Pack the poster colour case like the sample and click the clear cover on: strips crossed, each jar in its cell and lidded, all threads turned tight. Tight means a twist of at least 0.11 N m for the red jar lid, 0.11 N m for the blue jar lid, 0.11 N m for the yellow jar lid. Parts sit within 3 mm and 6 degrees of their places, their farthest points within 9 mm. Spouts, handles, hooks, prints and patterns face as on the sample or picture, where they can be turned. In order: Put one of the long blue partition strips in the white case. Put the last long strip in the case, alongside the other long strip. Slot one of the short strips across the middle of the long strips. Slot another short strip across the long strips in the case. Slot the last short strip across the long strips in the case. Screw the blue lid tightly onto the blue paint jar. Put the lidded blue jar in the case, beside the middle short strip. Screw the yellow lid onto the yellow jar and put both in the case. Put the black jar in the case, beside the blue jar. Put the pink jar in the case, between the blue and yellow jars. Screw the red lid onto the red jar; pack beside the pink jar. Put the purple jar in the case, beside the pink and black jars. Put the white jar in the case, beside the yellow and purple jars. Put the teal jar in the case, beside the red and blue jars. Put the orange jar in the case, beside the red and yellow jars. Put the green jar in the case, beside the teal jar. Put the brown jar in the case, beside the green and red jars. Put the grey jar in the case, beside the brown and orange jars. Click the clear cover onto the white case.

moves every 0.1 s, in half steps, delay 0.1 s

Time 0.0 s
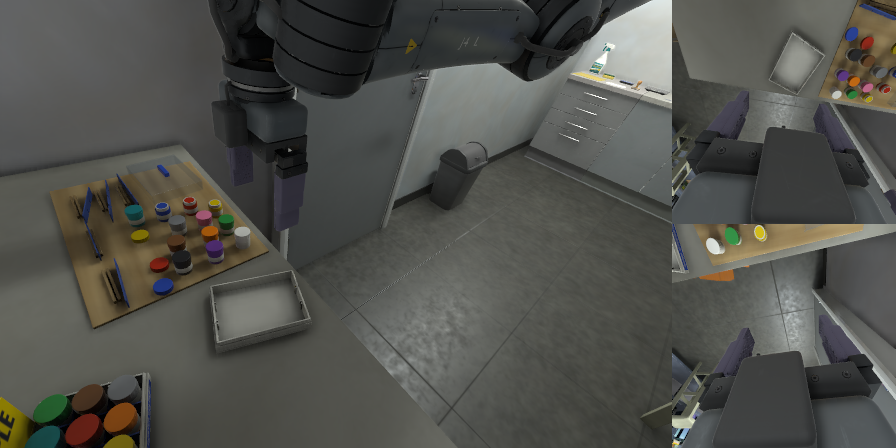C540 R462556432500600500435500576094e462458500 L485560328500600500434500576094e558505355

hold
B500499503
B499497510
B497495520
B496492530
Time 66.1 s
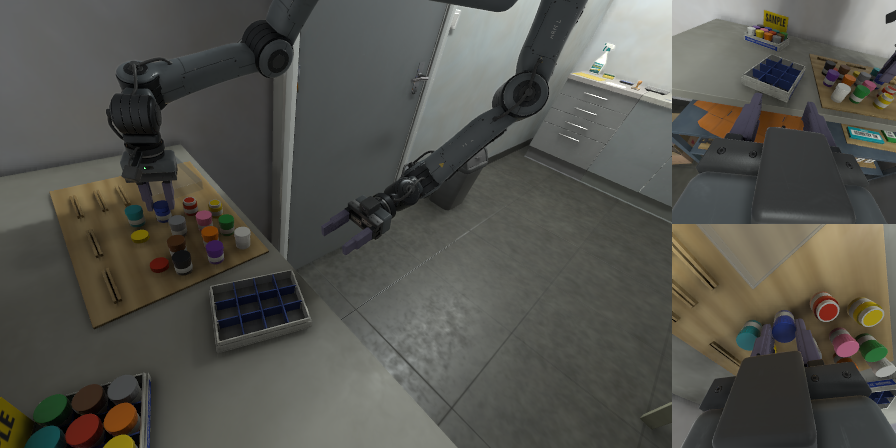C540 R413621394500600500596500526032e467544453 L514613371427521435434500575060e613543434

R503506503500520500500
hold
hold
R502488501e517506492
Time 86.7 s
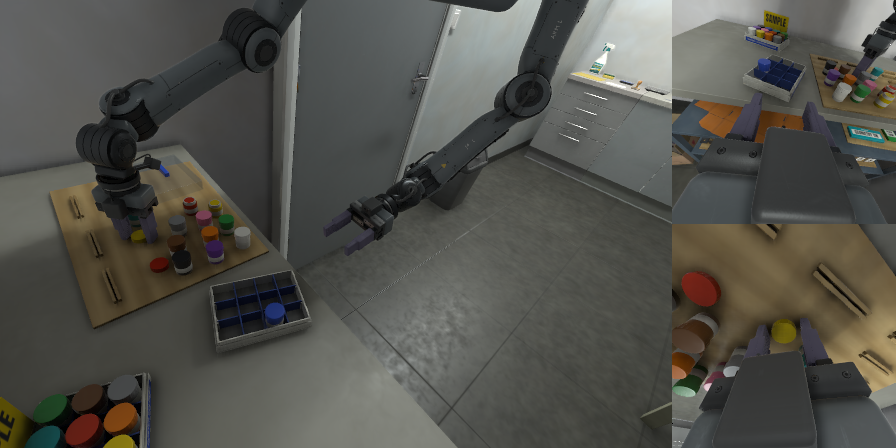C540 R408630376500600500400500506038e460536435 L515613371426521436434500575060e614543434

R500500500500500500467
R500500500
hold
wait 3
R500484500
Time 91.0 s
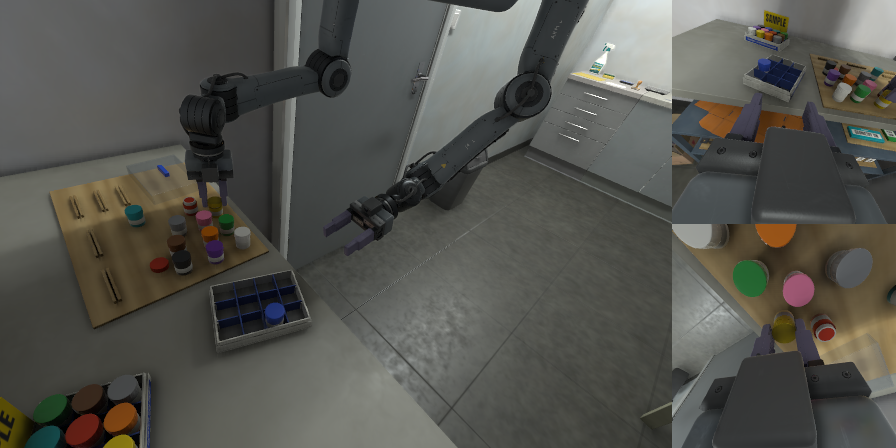C540 R441621403500600500402500479032e502553463 L515613371426521436434500575060e614543434

R502504501500610500500
R502504501500610500500
R502504501500608500500
R502504501498608499500
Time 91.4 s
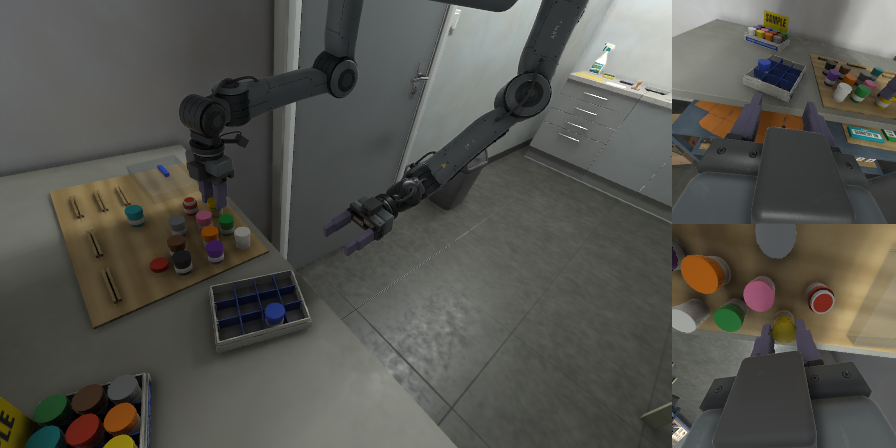C540 R441621403499600500418499557032e506553463 L515613371426521436434500575060e614543434

R502504501498610499500
R502504501500610500500
R503504499500610500500
R503504499500610500500
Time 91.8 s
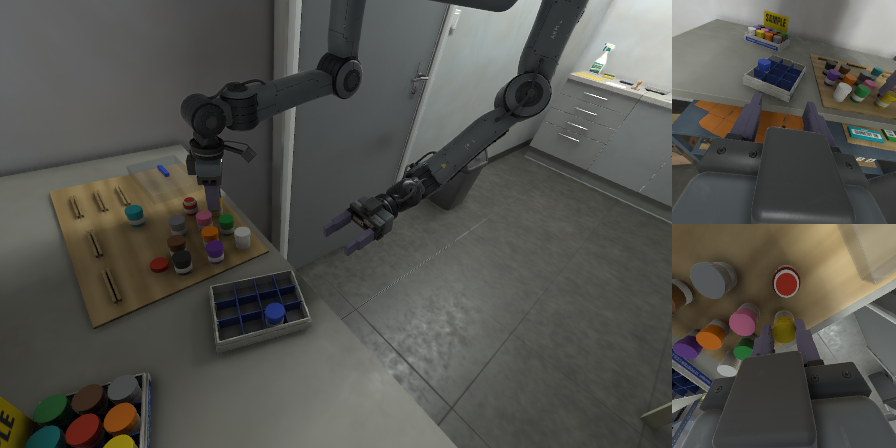C540 R441621403499600500486500599032e509553462 L515613371426521436434500575060e614543434

R503506499498608499500
R503506499498608499500
R503504499500610500500
R503504499500606500500
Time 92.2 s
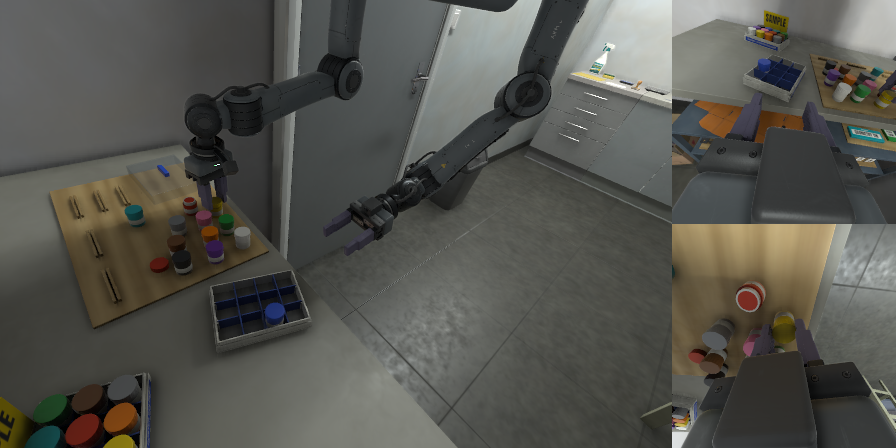C540 R441622404499600500562500578032e509553459 L515613371426521436434500575060e614543434

R503504499498590499500
R503504499498570499500
R503504499500540500500
hold
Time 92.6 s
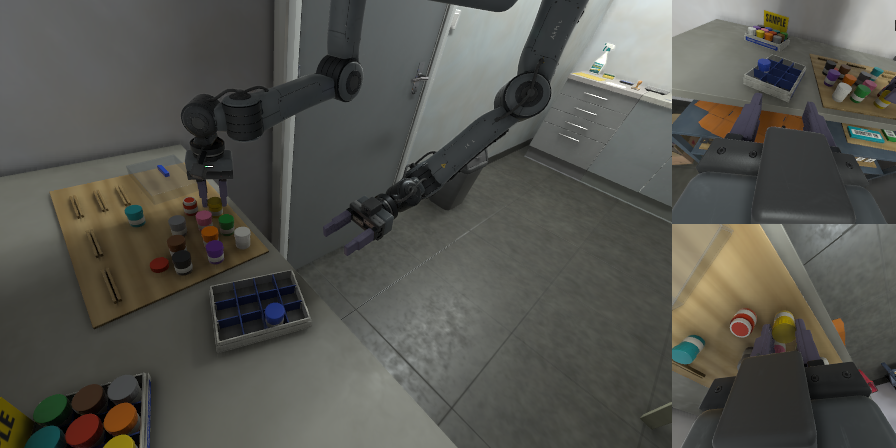C540 R441622404499600500597501522032e509553455 L515613371426521436434500575060e614543434

hold
R503488499
R503468499
R504450495500488500500
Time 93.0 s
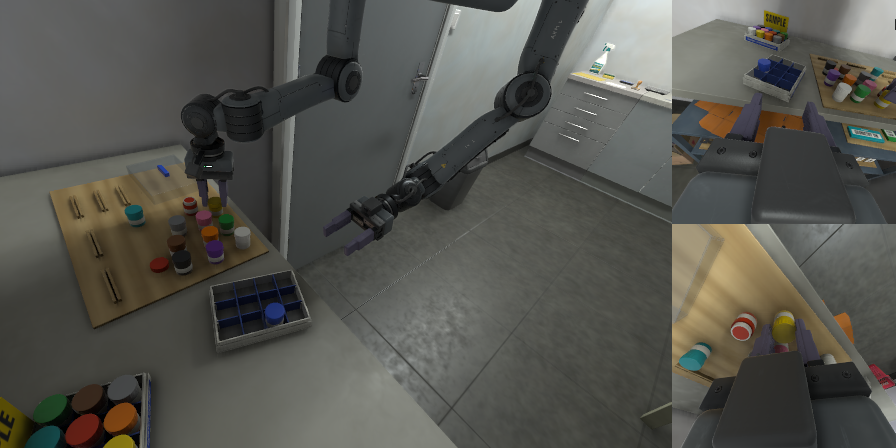C540 R441621404499600500599501517032e508553455 L515613371426521436434500575060e614543434

R513444490501470498500
R529454482501442498500
R544468473498416499500
R552482470498402499500
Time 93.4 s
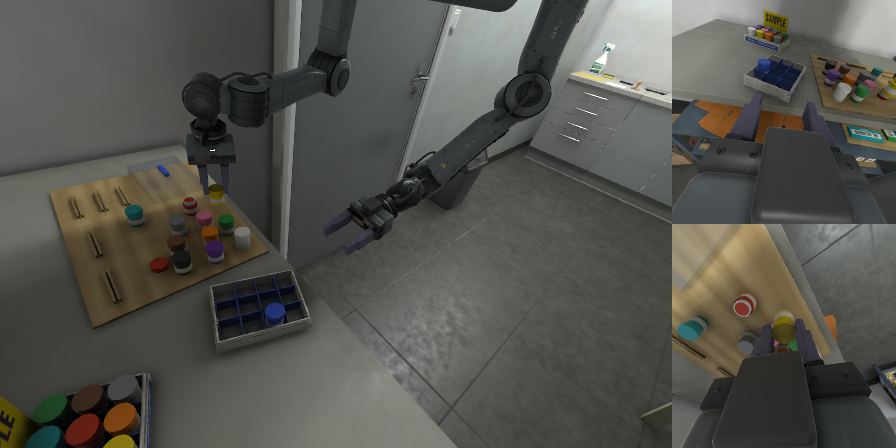C540 R444610401499600501592500540032e501553465 L515613371426521436434500575060e614543434

R551492468500398500500
R549496467500398500500
R551496468501398498500
R553498468501396498500
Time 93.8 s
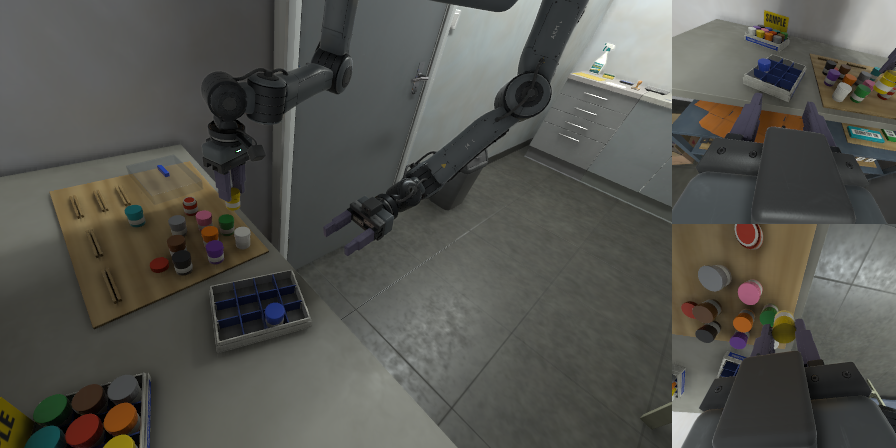C540 R456607394499600500538500592033e504552469 L515613371426521436434500575060e614543434

R551498468500396500500
R551498468498398499500
R551498468498398499500
R552498466500398500500
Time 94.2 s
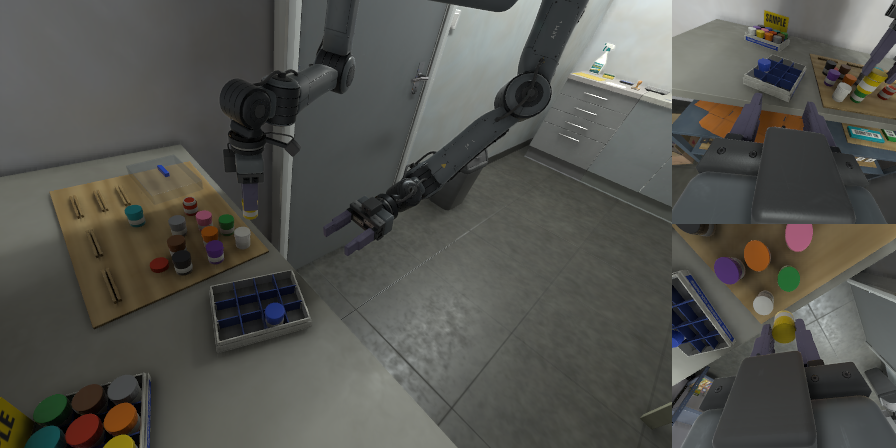C540 R467607387499600500461500592033e506552469 L515613371426521436434500575060e614543434

R551498468500396500500
R550498469501396498500
R553500468501398498500
R552498466500398500500
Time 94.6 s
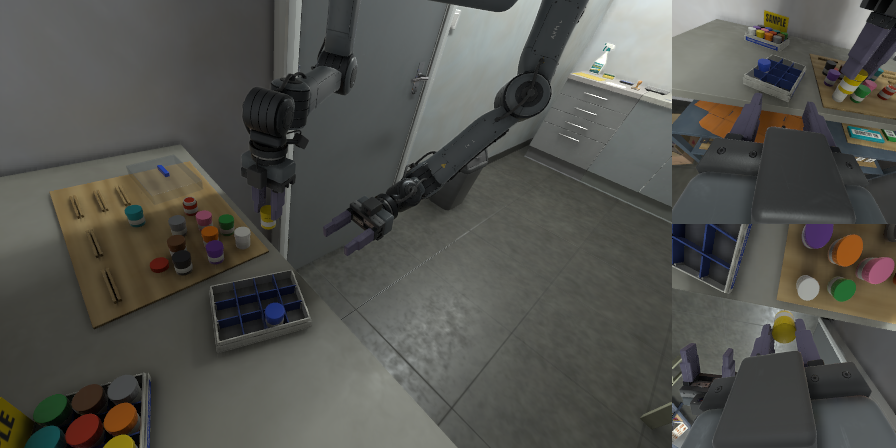C540 R478606380500600500407500536033e507552466 L515613371426521436434500575060e614543434

R551498468500396500500
R550498469500396500500
R551498468500398500500
R551498468500398500500
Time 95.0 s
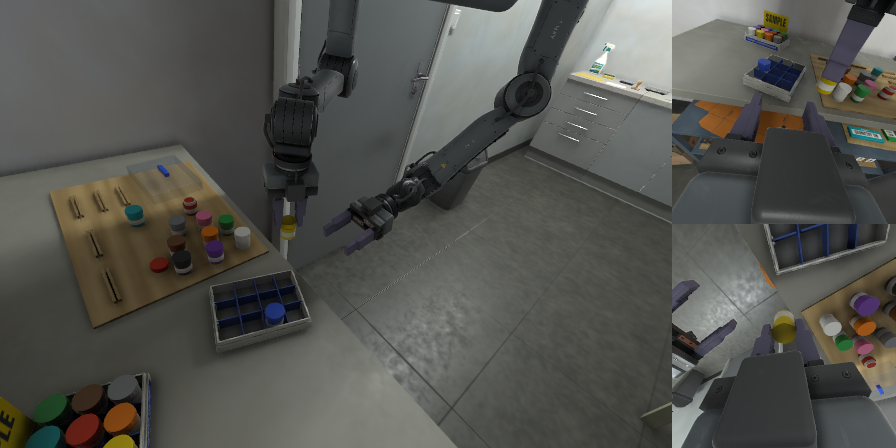C540 R490606373499600500409499458033e507553461 L515613371426521436434500575060e614543434

R552498470501396498500
R552498476501398498500e518498462
R549498486500398500500e518496469
R548500501500396500500e518498484
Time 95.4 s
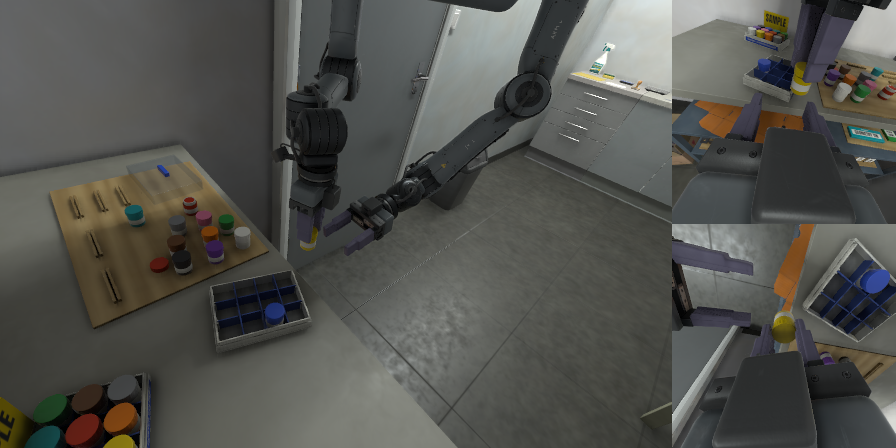C540 R501606367500600500465500406033e510552453 L515613371426521436434500575060e614543434

R546500513501396498500e523498497
R545500526501400498500e527498507
R543500532500406500500e528498512
R532500527500426500500e524498510
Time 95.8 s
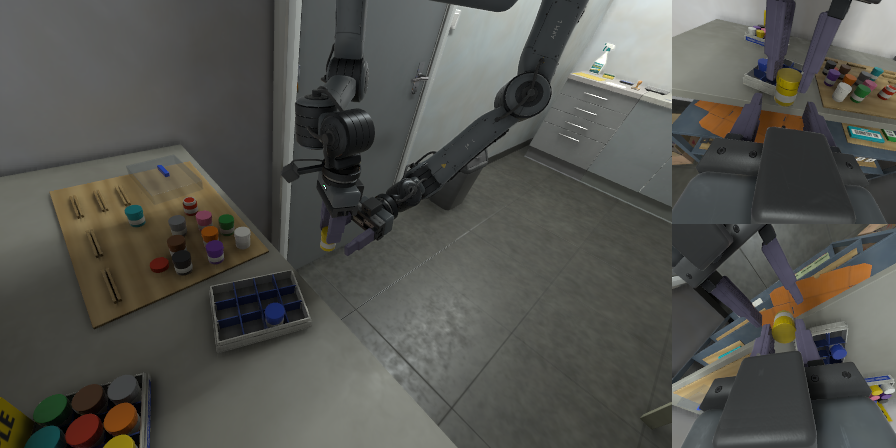C540 R512606369500600500542500409033e514552452 L515613371426521436434500575060e614543434

R519500517500452500500
R509500508500478500500
hold
R500500500
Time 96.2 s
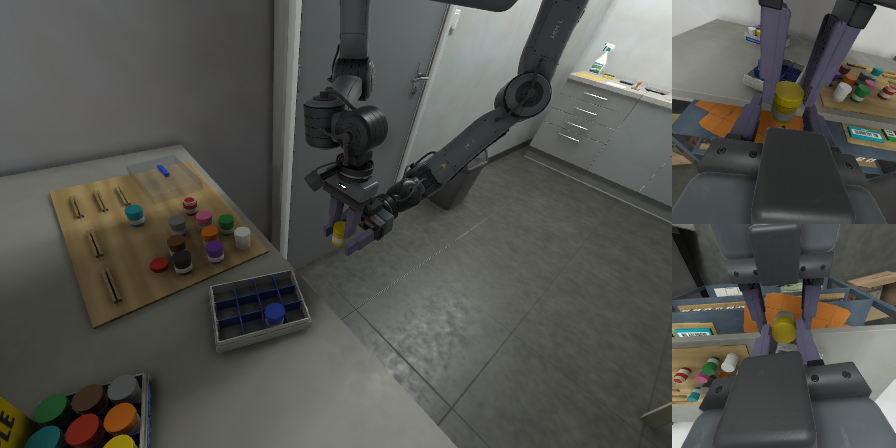C540 R517606373500600500574500433032e517552454 L515613371426521436434500575060e614543434

hold
L500500500500500500466
hold
hold
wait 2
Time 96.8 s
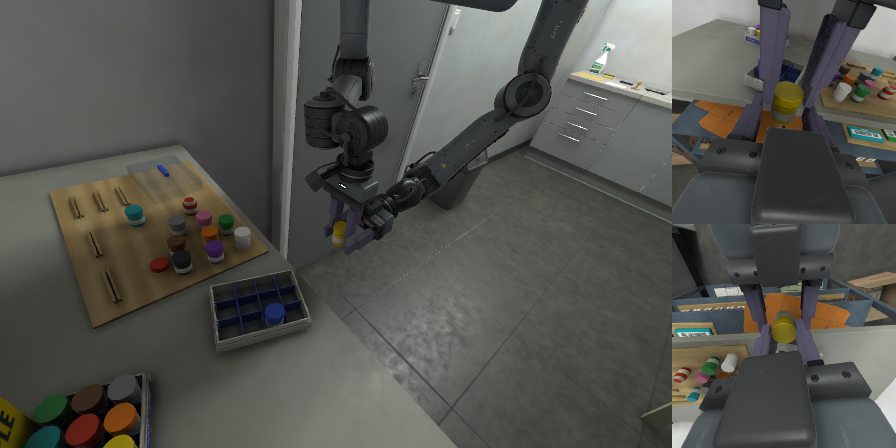C540 R517606373500600500574500433032e517552454 L515613371426521436434500575050e614543434

hold
hold
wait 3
R500500500500522500500
R500500500501550498500
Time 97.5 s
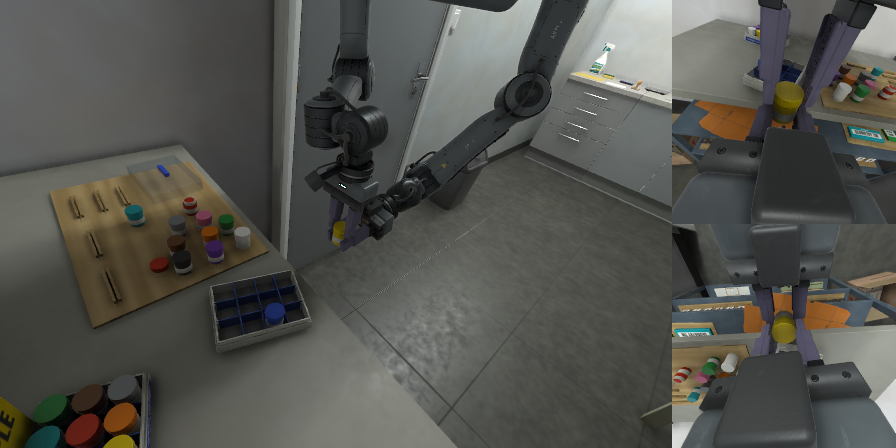C540 R517606373500600500574500433032e517552454 L515613371426521436434500575031e614543434

R500500500501576498500
R500500500500596500500
R500500500500604500500
R500500500500604500500
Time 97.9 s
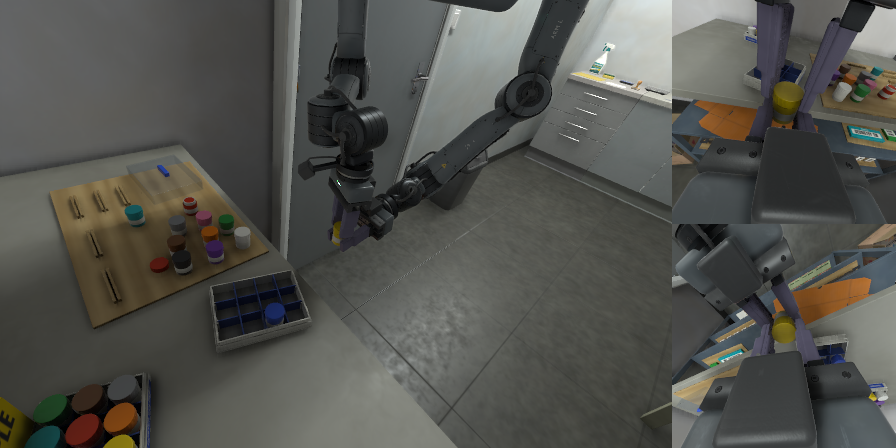C540 R517606373500600500529500404032e515552457 L515613371426521436434500575031e614543434

R500500500500604500500
R500500500500606500500
R500500500500606500500
R500500500500604500500
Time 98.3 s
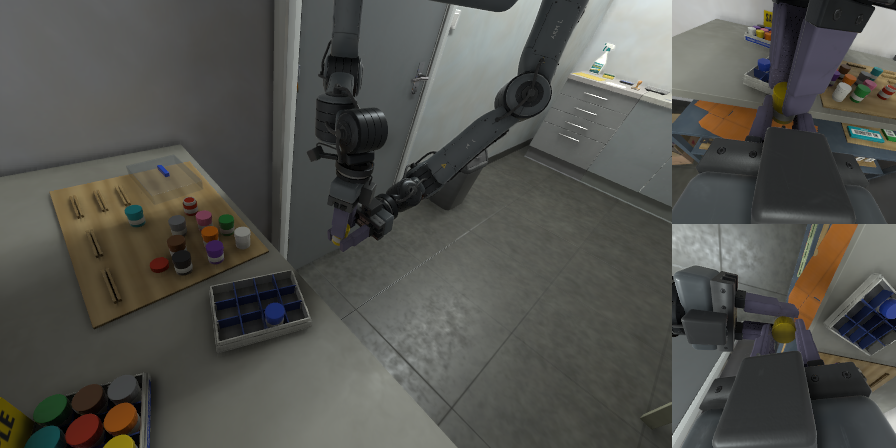C540 R517606373500600500451500413032e510553461 L515613371426521436434500575031e614543434

R500500500500604500500
R500500500500606500500
R499500502500606500500
R500500500500604500500
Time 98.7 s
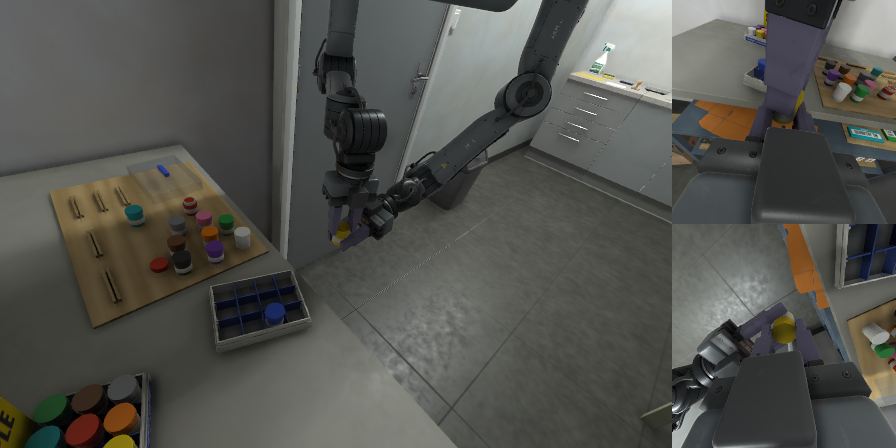C540 R517606373500600500403500475032e506553463 L515613371426521436434500575031e614543434

R500500500501604498500
R500500500501606498500
R502500501500606500500
R502500501502606501500
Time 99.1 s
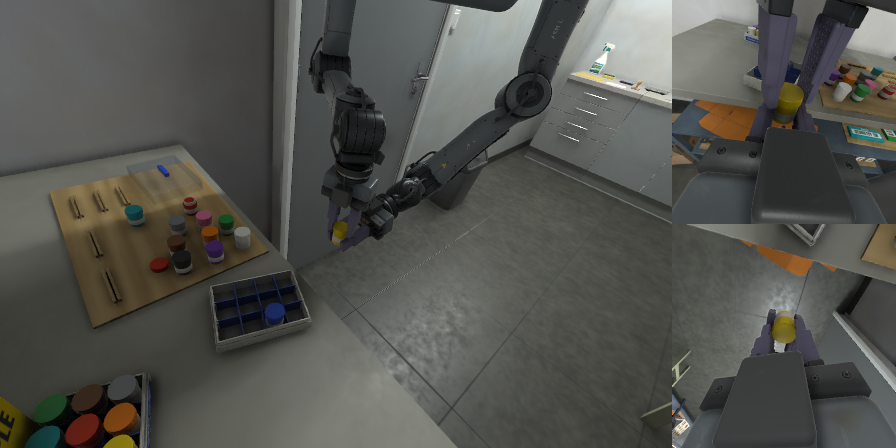C540 R517606373500600500415500552032e503553463 L515613371426521436434500575031e614543434

R500500500501606498500
R500500500500604500500
R502500501500594500500
R500500500500586500500 L498498499500498500500
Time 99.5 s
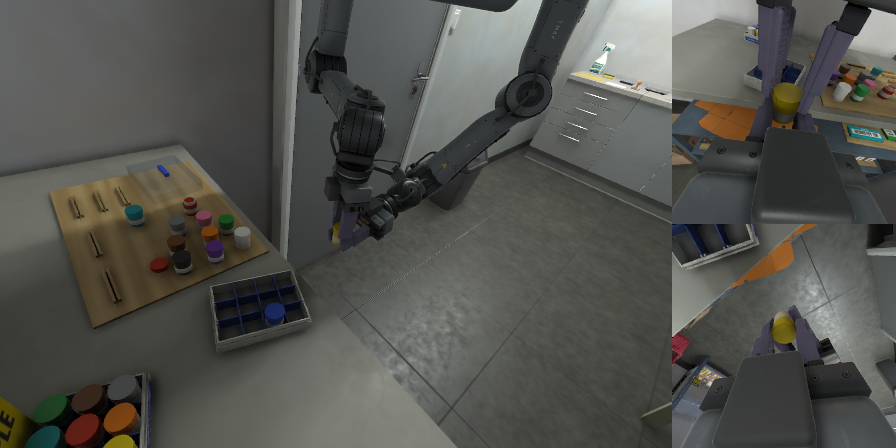C540 R517606373500600500478500598033e499553461 L515613371426521436435500576031e614543434

R498500499500574500500
R499500497500562500500
R500500500500550500500
R500500500500540500500 L501500503
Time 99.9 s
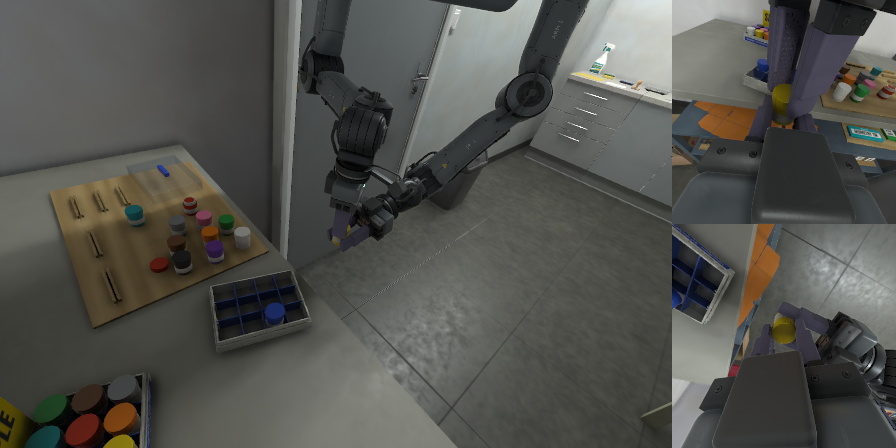C540 R517606373500600500533500595032e497553458 L515613370426521436435500576032e614543433

R501500498500524500500
R501500498
L500500500
hold
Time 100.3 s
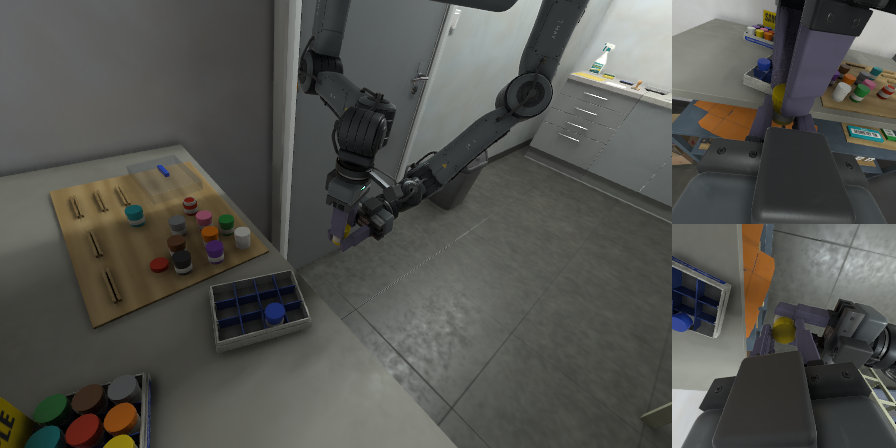C540 R517606374500600501549499587032e497552457 L515613371426521436435500576031e614543434

L500500500500498500529
hold
hold
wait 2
R500500500498502499500
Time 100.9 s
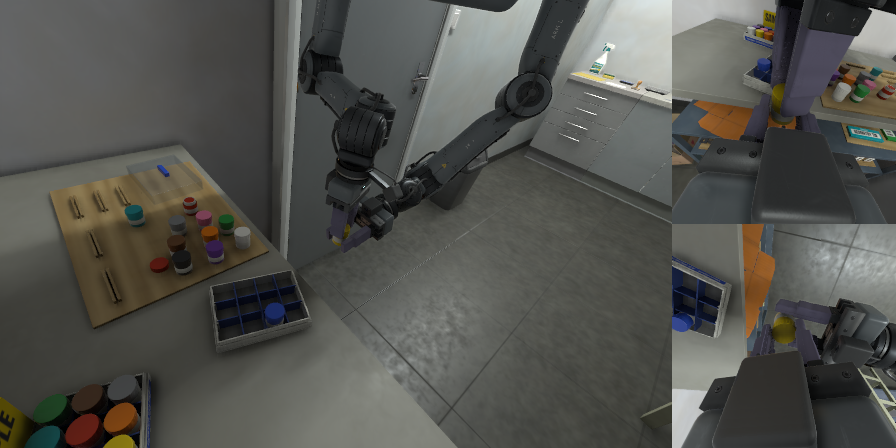C540 R517606373500600501549500587032e497552457 L515613371426521436434500576046e614543434

hold
hold
hold
hold
R487500490
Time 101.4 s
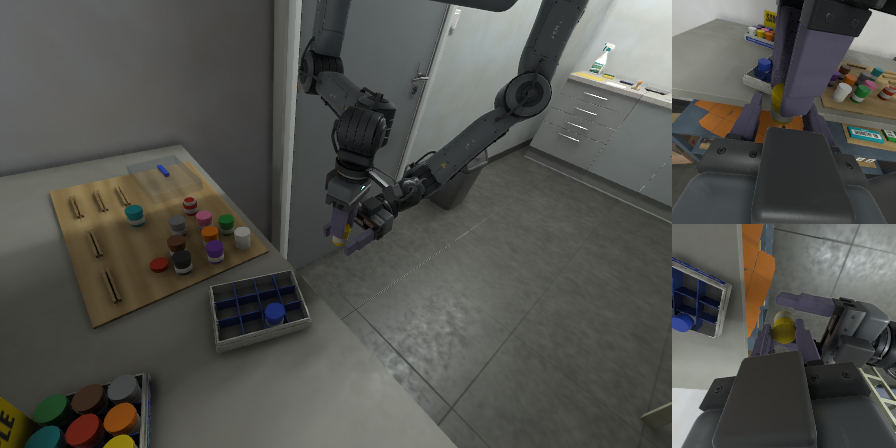C540 R517606373500600500550500587032e497552457 L515613371427521435434500575060e614543434

R470500474502498501500
R446502453500494500500
R428506441500492500500
R418512438500492500500
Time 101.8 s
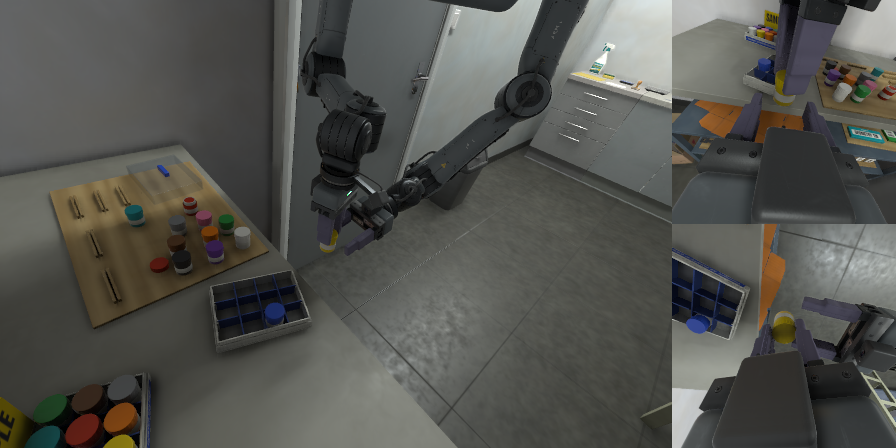C540 R508607366500600500547500588032e499552453 L515613371427521435434500575060e614543434

R411518440499490502500
R409522443499490502500
R416524448500492500500
R437522460498494499500
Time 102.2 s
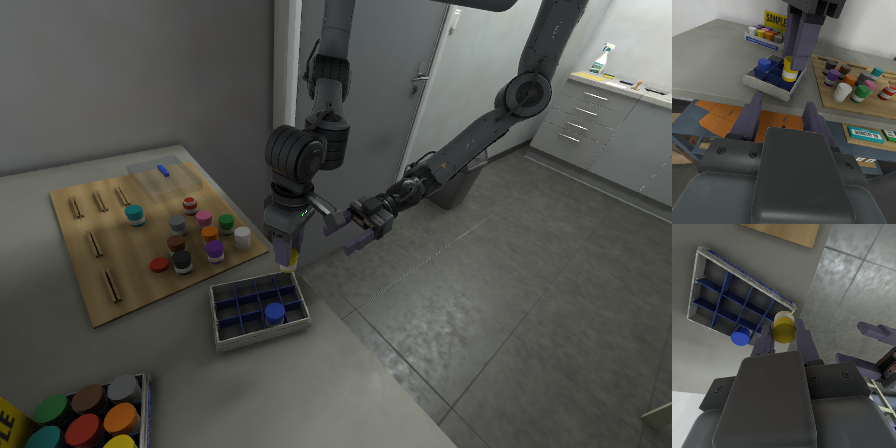C540 R489611353500600501541499591032e502551441 L515613371427521435434500575060e614543434

R459516474497496501500
R481512489
R493506497
hold
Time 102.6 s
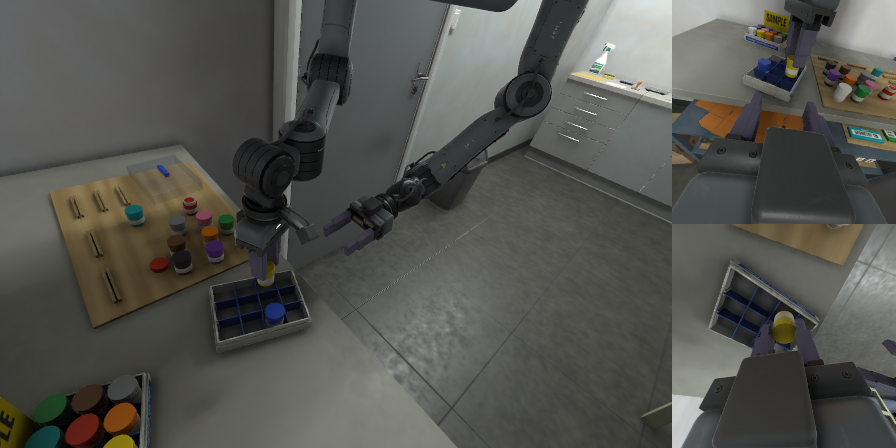C540 R481615348500600500539500592032e502549434 L515613371427521435434500575060e614543434

R501500498
hold
R500500500
R500502500
R499512502
R499524502
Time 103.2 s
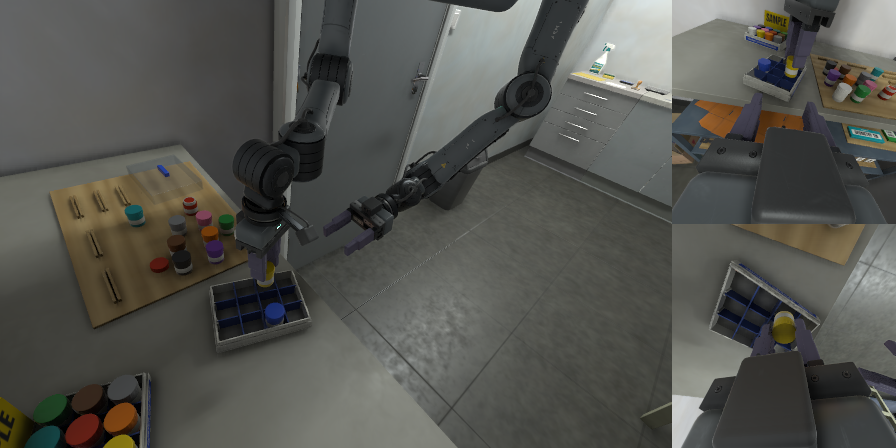C540 R481615348500600500539500592032e503549433 L515613371427521435434500575060e614543434

R500530500
R500530500
R498522499
R500514500500500500510
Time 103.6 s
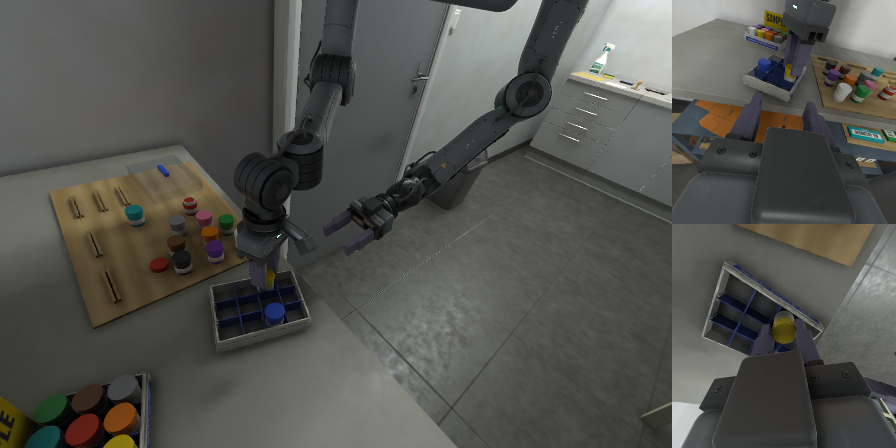C540 R481621348500600500539500592032e504548432 L515613371427521435434500575060e614543434

R500506500
hold
hold
hold
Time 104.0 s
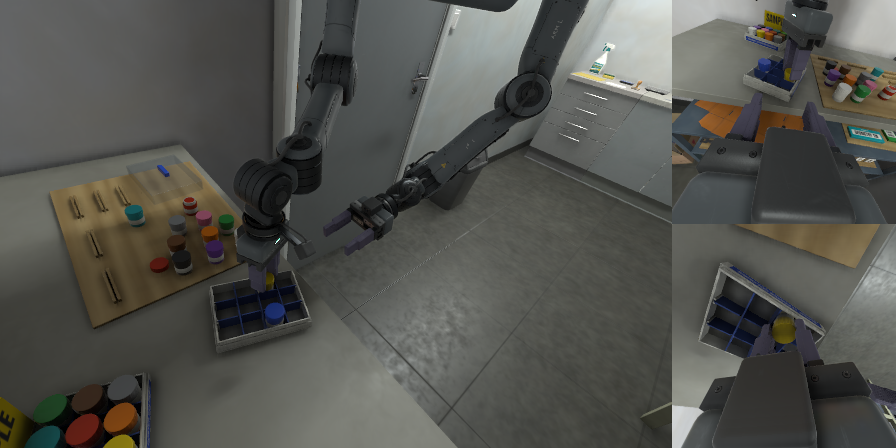C540 R481623348500600500539500592032e505548431 L515613371427521435434500575060e614543434

hold
hold
hold
R500486500
R496474500
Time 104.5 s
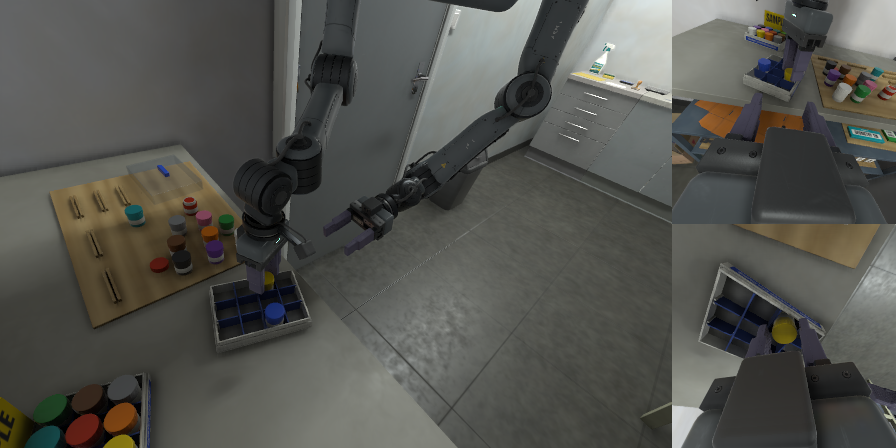C540 R481623348500600500539500592042e505548432 L515613371427521435434500575060e614543434

R474472504500498500500
R450478509500496500506
R424486515500496500500
R409492520500494500500
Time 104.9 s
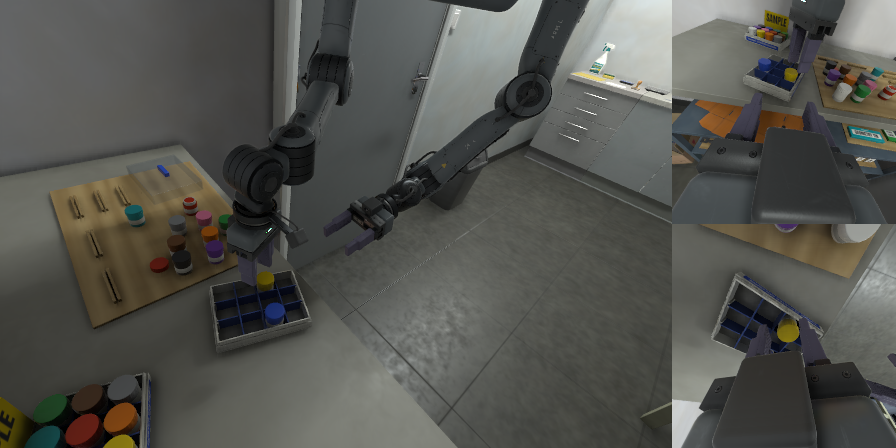C540 R475617349500600500537500593042e502549433 L515613371427521435434500575060e614543434

R403496519500494500500
R401500518500494500500
R403502517502494501500
R410500518502494501500
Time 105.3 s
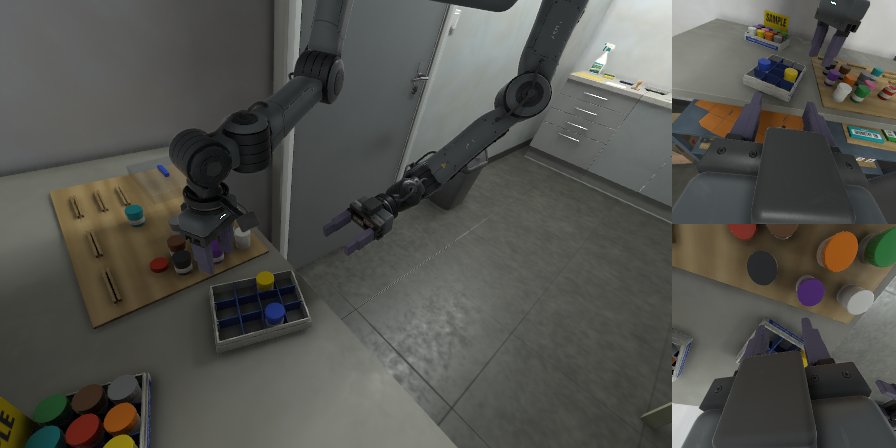C540 R454616353500600500533500594048e496548432 L515613371427521435434500575060e614543434

R432498512
R457500508500498500500
R481502503
hold
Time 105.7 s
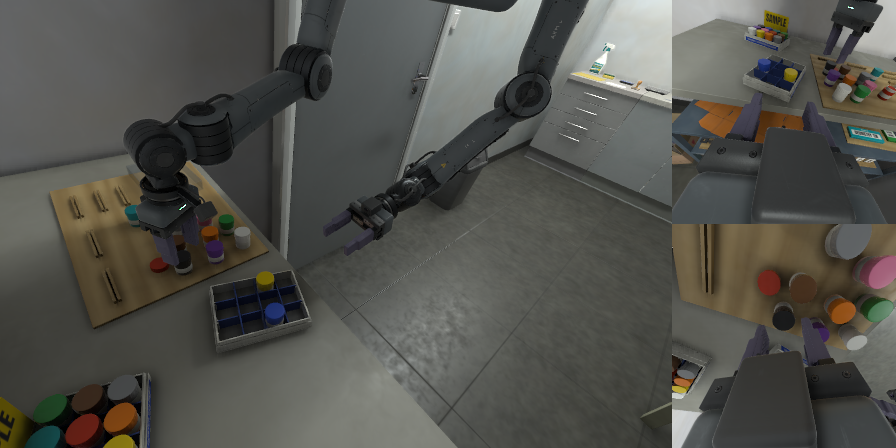C540 R439616356500600501530499595048e489546429 L515613371427521435434500575060e614543434

hold
hold
R499508502
R499516502
